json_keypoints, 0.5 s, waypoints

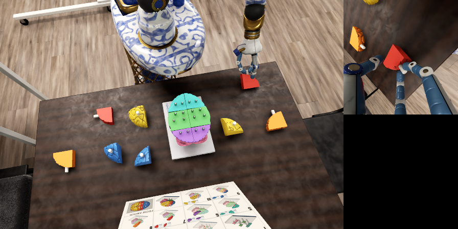R 296 326 804, 48 -12 -87, -83 24 -50, 36, tips 0 -51 147, 12 6 147, -12 6 147. Base. Camera 635 -189 1566, -36 14 -92, 43 90 -3
{"arm": {"points": [238.3, 340.2, 908.4, 319.3, 318.9, 818.1, 272.8, 332.2, 790.4], "thumb": [0.0, -50.6, 146.9], "index": [11.7, 6.2, 147.2], "middle": [-12.4, 6.0, 147.5]}, "base": [0.0, 0.0, 0.000]}

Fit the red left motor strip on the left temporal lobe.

{"arm": {"points": [313.9, 320.1, 947.5, 372.3, 304.2, 840.2, 321.4, 318.6, 824.6], "thumb": [0.0, -50.8, 146.9], "index": [11.9, 6.6, 147.1], "middle": [-12.0, 6.9, 146.6]}, "base": [0.0, -0.1, 0.000]}
